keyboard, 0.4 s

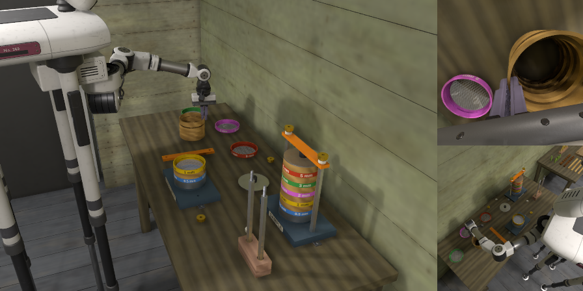R -71 816 1746, 1 100 0, -99 0 -15, 4. Base. Camera 1673, 0 49 87, 100 0 0

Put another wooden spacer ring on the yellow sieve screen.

> d2 r34 s48 x3
